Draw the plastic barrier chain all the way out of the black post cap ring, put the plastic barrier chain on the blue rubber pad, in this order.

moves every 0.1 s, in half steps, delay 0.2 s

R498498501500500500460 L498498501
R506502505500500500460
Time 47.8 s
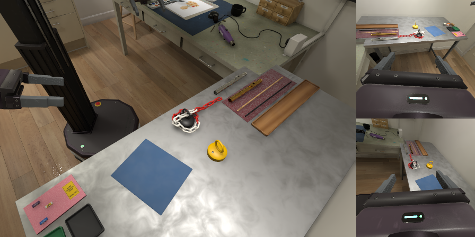C552 R432586335588535532542472414110e375488327 L475595468537540416409499459110e401540578

R519510508500502503460
R539522515499504508460
R557532522499506511460
R571540526499506511471
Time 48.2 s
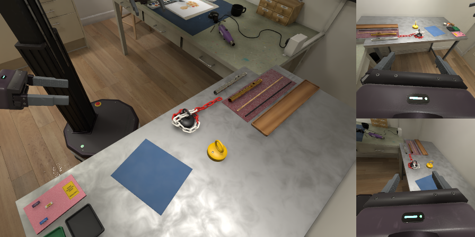C552 R435588336588537531542473413082e376488327 L475595468537540416409499459110e401540578

R580546529498508514500
R584548531499508516500 L497500502
R584548531498508517500
R586548529498508517500
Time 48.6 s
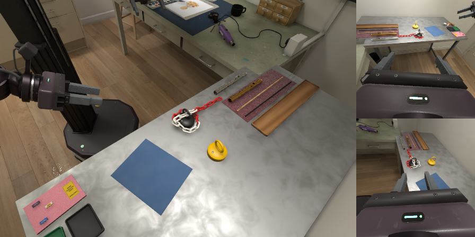C552 R453597341585546526540476411045e378491326 L475595468537540416409499459110e401540578

R586546529499508516500
R584546531499508516500
R586546529498510517500
R584548531498508517500
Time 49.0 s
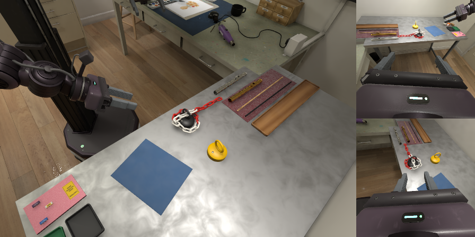C552 R472609348580556521537480409045e384501323 L475595468537540416409499459110e401540578

R583550529498508514500
R576550527498508514500
R567550524498508514500
R552542521499506511500
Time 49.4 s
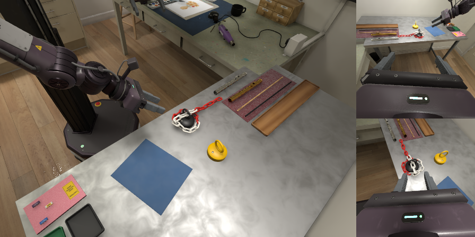C552 R492620354575565515534483407045e393515323 L475595468537540416409499459110e401539578

R534528514499504508500
R516516508e526512508
R504504502e515502503
Re504504502
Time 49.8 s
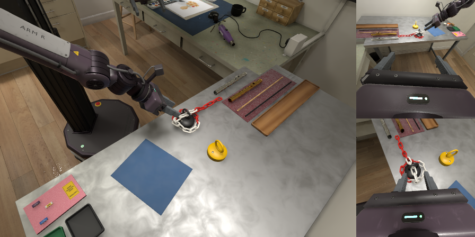C552 R502629358570571512531485406045e403527326 L475595468537540416409499459110e401539578

hold
hold
hold
hold
